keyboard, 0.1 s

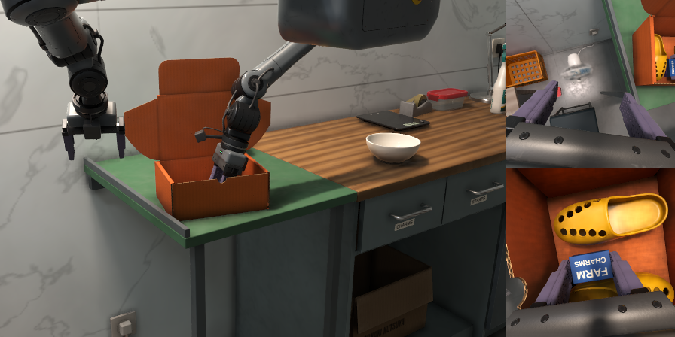R -87 551 1422, -32 94 -12, -36 0 93, 58. L -334 383 1237, -9 88 46, 98 1 19, 94. Base. Camera 587, 0 32 95, 100 -1 0

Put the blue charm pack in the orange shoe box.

R> z15
